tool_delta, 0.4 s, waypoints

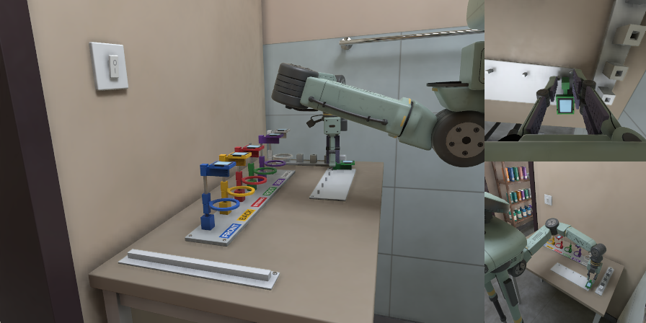R 291 284 1186, 0 100 0, 27 0 96, 27. Base. Camera 324, -1 22 97, 100 5 0

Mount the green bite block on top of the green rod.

R500500503500500500473 B500500500
